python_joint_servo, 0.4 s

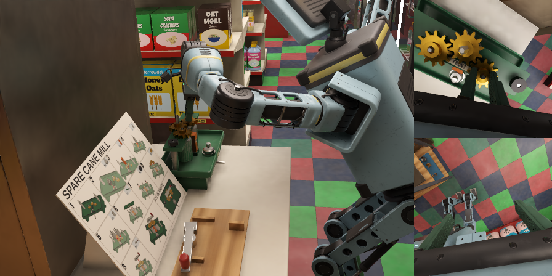R joints 42 130 26 121 -35 97 -140, 293 -318 299, 0 0 -100, 0 -100 0, 110. L joints 141 51 -93 101 -83 99 -99, 528 290 163, 14 8 -99, 52 -86 0, 22. Torso joints 368. Base. Camera -140 1485 741, 41 -80 -44, -90 -42 -7
right.servo_j([0.738, 2.274, 0.454, 2.107, -0.618, 1.695, -2.449])
right.gripper.move(0.110)
left.servo_j([2.470, 0.883, -1.623, 1.762, -1.451, 1.735, -1.728])
left.gripper.move(0.022)
torso.move(0.368)
base.move(0.000, 0.000, 0.000)

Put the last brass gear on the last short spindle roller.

left.gripper.move(0.033)
